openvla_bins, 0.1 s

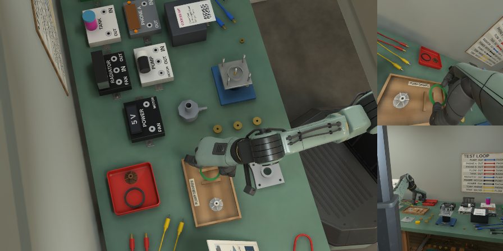R 60 120 1577, -1 35 94, -96 -26 9, 31, tips 21 22 132, 21 90 132, 8 53 78, -13 50 69. Base. Camera 1591, 1 -35 -94

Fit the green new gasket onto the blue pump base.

128 125 120 128 128 128 34 128 128 128 128 128 128 128 128 128 128 128 128 128 128 128
